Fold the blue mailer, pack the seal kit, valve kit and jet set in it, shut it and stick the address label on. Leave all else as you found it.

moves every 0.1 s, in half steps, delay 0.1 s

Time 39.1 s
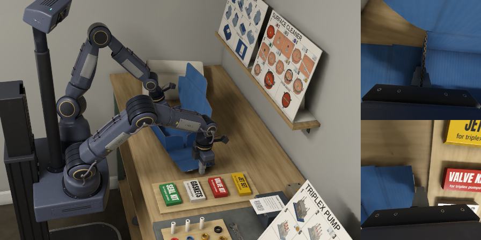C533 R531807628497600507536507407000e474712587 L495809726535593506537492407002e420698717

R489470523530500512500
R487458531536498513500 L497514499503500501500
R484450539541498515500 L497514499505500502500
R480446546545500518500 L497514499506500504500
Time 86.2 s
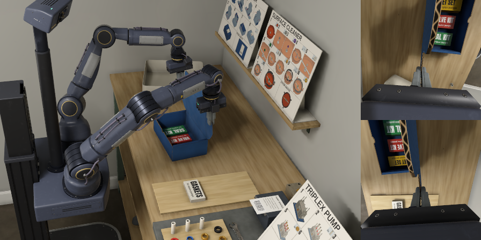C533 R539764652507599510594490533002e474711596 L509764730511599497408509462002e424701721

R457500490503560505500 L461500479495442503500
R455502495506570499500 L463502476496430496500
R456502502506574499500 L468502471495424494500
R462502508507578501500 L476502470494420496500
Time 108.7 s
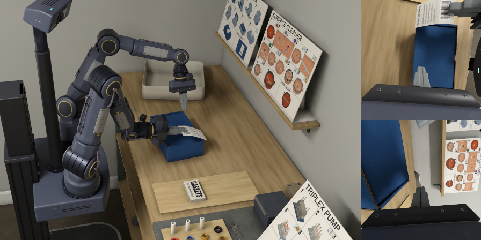C533 R509774659593517531516401505000e440694612 L513775697511594468405500468000e431701704

R453510608
R470508571
R487502524
hold
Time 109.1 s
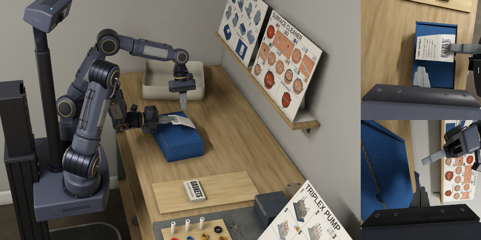C533 R501776677594516531515401505000e437696625 L513775697511594468405500468000e431701704

hold
hold
hold
R501500497
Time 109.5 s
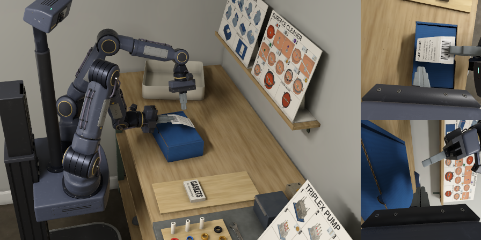C533 R501775677593516532515401505000e437696625 L513775697511594468405500468000e431701704

R502500495
R500500496
hold
hold
R500514500500498500500 L505508484
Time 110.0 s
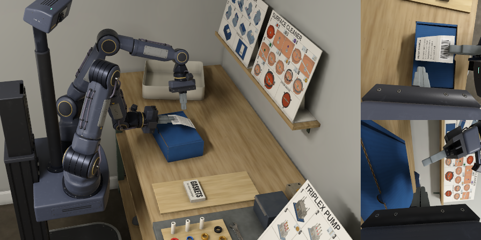C533 R501776677593516532515401505000e438696625 L513775697511594468405500468000e431701704

R502528499500496500500 L511520468
R500534496 L512524461500498500500
R493532495 L510522462
R487528496 L511522463
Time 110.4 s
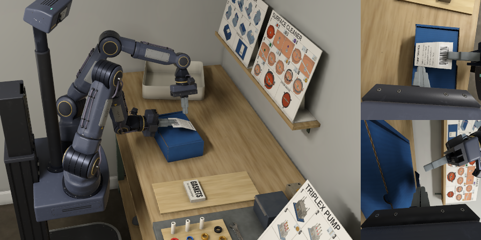C533 R502781676593516533515401505000e441699631 L515779691511594468406499467000e434702701

R484524495 L513524462
R487516496 L515532459
R489512496 L513538455
R494506496 L508534471e517510480
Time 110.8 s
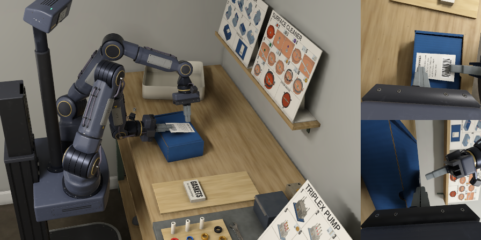C533 R499786676593516533515401505000e441702635 L518786683511594468406499467000e438705698

R496502497500500500510 L502526490e510506488
L498514501
hold
L498506501500498500500
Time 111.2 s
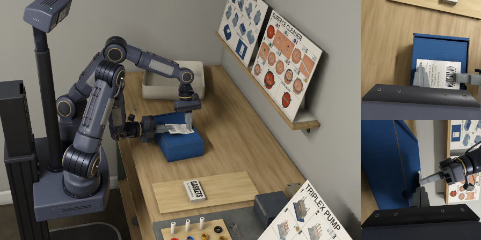C533 R499787676593516533515401505000e441702636 L519790680511594467406500467000e440705696

hold
hold
R496498497
R484496495
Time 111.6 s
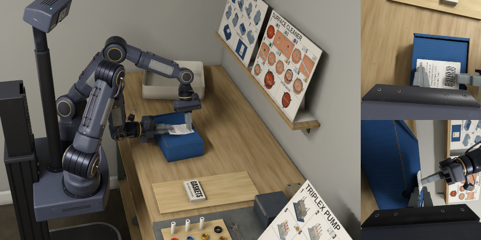C533 R498787676593516533515401505010e441702636 L519790680512594467406500466000e439705696

R470496488
R465498488
R475502490
R485510496
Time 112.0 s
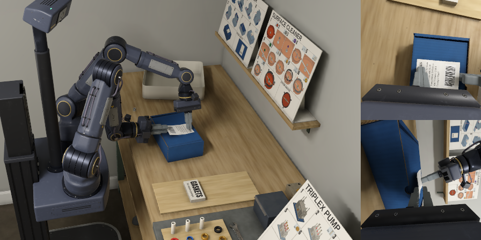C533 R493787674593516533515401505010e438701636 L519790680512594467406500466000e439705696

R495512498 L496506500
R500508500 L484506495
L468506489
L452508484
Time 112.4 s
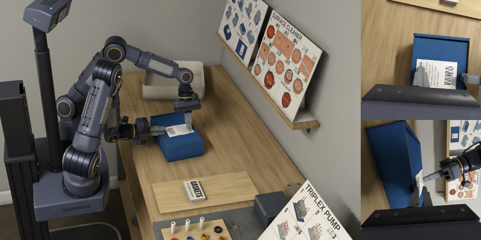C533 R492788673593515533515401505009e438702638 L518790680512594468406501466000e437704696

L443508479
L437508476
L437508478
L440508478
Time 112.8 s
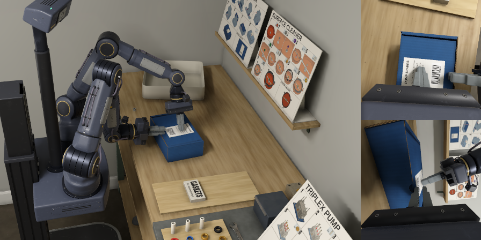C533 R492788673593515533514401505009e438702639 L507790676513594468406501466000e429699697

L443508479
L461508484
R504498494498500501540 L479500495500502504540
R523470466498500501540 L482470522500502504540e479492506
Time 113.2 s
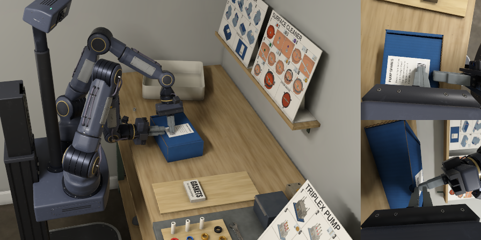C533 R492788673593515534514401505009e438702638 L499790674513594468406501466000e424696698

R547438432500500500540 L478436551501500502540
R562430409500500500540 L475422571500500500540
R573442399500500500527 L473430585500500500540
R580452395 L472440597500500500534
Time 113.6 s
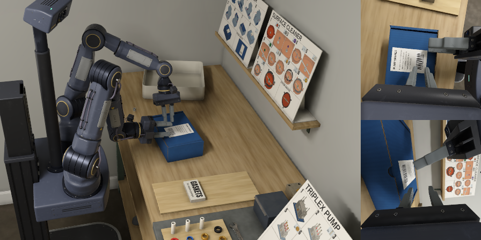C533 R503777659593516533515401506054e440693611 L495778685512594468406500466033e414693705

R579454394 L471444599
R579452394 L471444599
R571456404 L471446595
R545472437 L471446599e483500520
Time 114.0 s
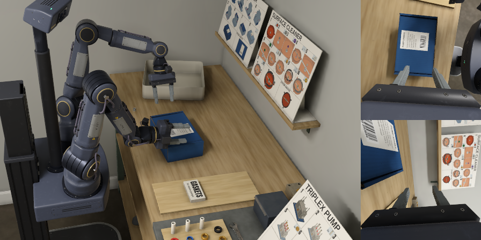C533 R520767637593516533515401505060e436692585 L489766706512594468406500466060e407692713

R513490478 L472452592
L480470559
L492490520
L499498498
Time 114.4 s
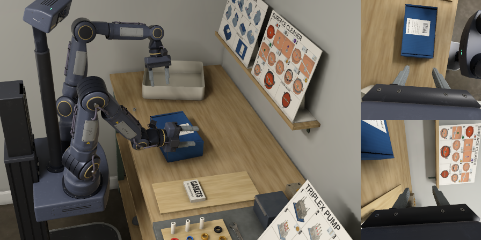C533 R524765631593516533515401505060e435692582 L485758722512594468406500466060e405693715

R497498499
hold
hold
hold
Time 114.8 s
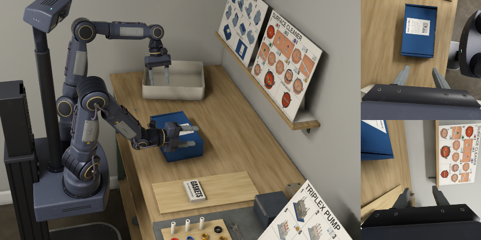C533 R524765631593516533515401505060e434692582 L485758721512594468406500466060e405693715

R496500502 L499500498
hold
hold
hold
hold
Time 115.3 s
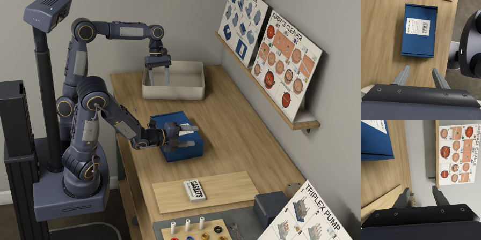C533 R523765632593516534515401505060e435692582 L485758721512594468406500466060e405693715

hold
hold
hold
hold
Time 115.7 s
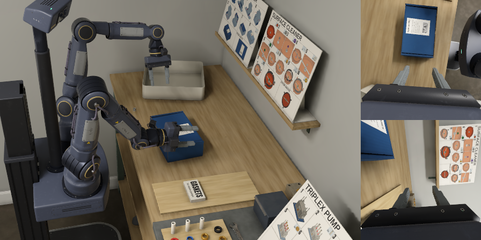C533 R523765632593516533515401505060e435692582 L485758721512594468406500466060e405693715

hold
hold
hold
hold
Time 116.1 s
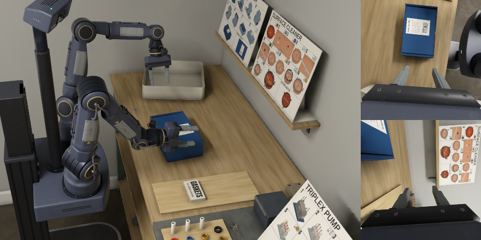C533 R523765632593516533515401505060e435692582 L485758721512594468406500466060e405693715

done
